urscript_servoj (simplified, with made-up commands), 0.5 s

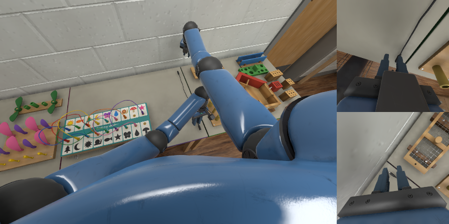R joints 4 65 26 -7 -71 -143, 815 -298 169, 33 -14 -93, -63 -77 -10, 23. L joints -55 37 60 12 -107 68, 350 -243 49, -27 3 -96, 18 -98 -8, 23. Torso joints 603. Base. Camera 93 -14 769, 45 -9 -89, -20 -98 0
right: servoj([0.0753, 1.1362, 0.4590, -0.1268, -1.2471, -2.4899])
right: rq_move(192)
left: servoj([-0.9530, 0.6514, 1.0476, 0.2145, -1.8734, 1.1910])
left: rq_move(193)
set_torso([0.603])
set_base([0.000, 0.000, 0.0000])

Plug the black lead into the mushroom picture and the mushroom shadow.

right: servoj([0.1043, 1.1122, 0.4864, -0.1479, -1.1870, -2.5707])
left: servoj([-0.9397, 0.6717, 0.9563, 0.3865, -1.7902, 1.2090])
set_base([0.000, 0.000, 0.0004])
